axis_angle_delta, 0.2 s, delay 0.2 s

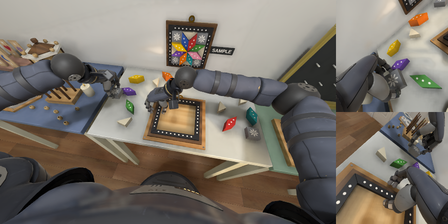R 426 106 41, -3 2 -100, 8 100 1, 39, tips 15 18 125, 24 72 126, 7 72 126, -10 41 58, -22 41 53. L 471 308 93, 0 1 -100, -100 5 0, 28, tips 14 -16 124, 15 -75 125, 6 -45 62, -10 -43 56, -22 -42 51. Base. Camera 121 11 491, 56 8 -83, 14 -99 0

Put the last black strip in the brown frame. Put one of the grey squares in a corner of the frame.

right position: -0.5 -4.8 4.7; rotation: -0.50 -0.62 0.60 0.4; gripper: 6.7; thumb: 0.0 -1.2 0.0; index: -0.1 1.6 -0.1; middle: 0.0 1.6 0.0; ring: 0.0 0.1 0.7; little: 0.1 -0.2 0.5
left position: 0.5 -8.8 1.1; rotation: -0.07 0.81 0.59 0.4; gripper: 1.3; thumb: 0.2 -1.3 -0.2; index: 0.1 1.3 -0.2; middle: 0.0 0.0 0.0; ring: 0.0 0.0 0.0; little: 0.1 0.0 0.0
base: 0.0 0.0 0.0
